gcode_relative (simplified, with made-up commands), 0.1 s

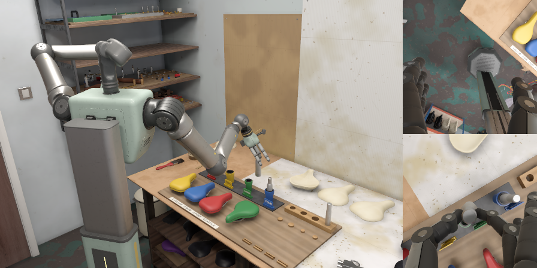R 590 -518 240, 19 -35 -92, -85 -52 3, 14, tips 0 -17 144, 23 89 140, 0 14 146, -23 78 145. L 451 262 537, 0 0 -100, 0 -100 0, 126, tips 0 76 145, 23 -74 147, 0 -74 147, -23 -74 147. Base. Camera -1139 -769 1059, 88 29 -36, 29 -95 -5

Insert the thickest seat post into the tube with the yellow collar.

T1 G91 G1 X8.7 Y22.2 Z-0.3 A-0.1 B0.1 C1.1 S0.0
